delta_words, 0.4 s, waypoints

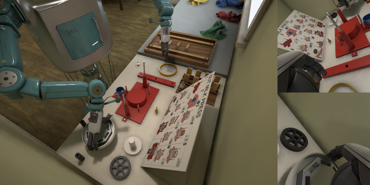R -210 629 270, -1 100 -4, -24 -4 -97, 96, tips 15 -22 117, 22 115 118, 4 119 118. L 118 551 766, 0 100 0, -4 0 100, 61, tips 15 -9 125, 21 -84 125, 4 -84 125. Base. Camera 1482, -5 78 63, 100 6 0

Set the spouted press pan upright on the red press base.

R right 9 up 87 away 14 ccw 5t499532508i498475506m501482503 L right 0 open 1t500500500i500500500m500500500 B500500500
